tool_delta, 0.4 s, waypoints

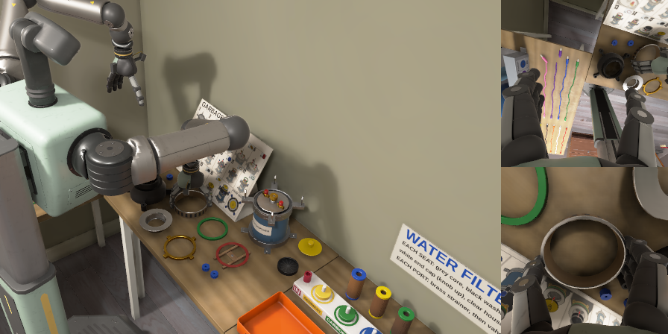R -134 1175 1322, -1 100 1, -100 -1 2, 120, tips 0 -70 146, 23 63 147, 0 67 146, -23 63 148. L -379 853 1518, 0 100 -1, 76 -1 -65, 126, tips 0 76 145, 23 -74 147, 0 -74 147, -23 -74 147. Base. Camera 1201, 4 60 80, 100 -7 0

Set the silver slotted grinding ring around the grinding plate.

R502492456499500497485t500522505i500488502m500482503r500488502 L500500500 B500500500
